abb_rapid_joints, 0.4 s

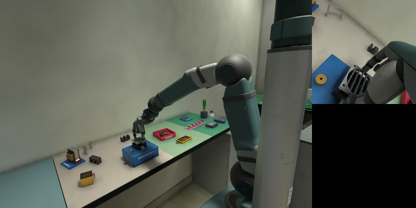R joints -15 5 114 21 10, 557 154 105, 2 11 -99, 99 12 3, 34, tips 15 14 124, 15 81 125, 6 45 64. Torso joints 482. Camera -162 460 469, 84 -50 -22, -52 -85 -5
MoveAbsJ [-14.9,5.4,114.1,21.3,9.7], vmax, fine, tool0;
g_MoveTo 33.7;
Set_thumb [14.9,14.1,124.2];
Set_index [14.9,81.2,125.4];
Set_middle [6.2,44.5,63.6];
Set_torso [481.5];

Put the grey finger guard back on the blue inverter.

MoveAbsJ [-14.8,5.4,114.5,20.9,9.7], vmax, fine, tool0;
g_MoveTo 18.7;
Set_thumb [15.2,21.5,123.6];
Set_index [15.4,74.0,125.0];
Set_middle [6.2,44.6,63.6];
